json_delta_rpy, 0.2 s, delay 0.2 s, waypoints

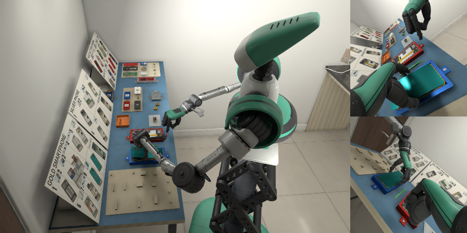R 418 -103 924, 31 31 -90, 65 62 44, 0, tips 21 44 80, 17 47 124, 6 44 74, -10 40 66, -22 39 59. L 486 55 895, 0 0 -100, -36 93 0, 74, tips 15 -3 125, 24 -94 126, 6 -90 125, -10 -41 63, -21 -40 57. Base. Camera 88 1031 1941, 19 -76 -62, -97 -26 2

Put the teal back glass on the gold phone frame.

{"right": {"position": {"x": 0.8, "y": 0.6, "z": 0.0}, "rotation": {"roll": 0.0, "pitch": 0.2, "yaw": 0.1}, "thumb": {"thumb_x": 0.0, "thumb_y": 0.1, "thumb_z": -0.4}, "index": {"index_x": -0.5, "index_y": 0.8, "index_z": 0.8}, "middle": {"middle_x": 0.0, "middle_y": 0.0, "middle_z": -0.1}, "ring": {"ring_x": 0.0, "ring_y": 0.0, "ring_z": 0.1}, "little": {"little_x": 0.0, "little_y": 0.0, "little_z": -0.1}}, "left": {"position": {"x": 0.0, "y": 0.2, "z": -1.5}, "rotation": {"roll": -0.7, "pitch": 1.1, "yaw": -0.3}, "grip": 0.74, "thumb": {"thumb_x": 0.3, "thumb_y": -2.6, "thumb_z": 0.3}, "middle": {"middle_x": 0.0, "middle_y": 2.5, "middle_z": -0.1}, "ring": {"ring_x": -0.1, "ring_y": 0.0, "ring_z": 0.4}, "little": {"little_x": 0.6, "little_y": 0.5, "little_z": 0.4}}, "base": {"forward": 0.3, "left": -0.4, "turn_left": 0.0}}
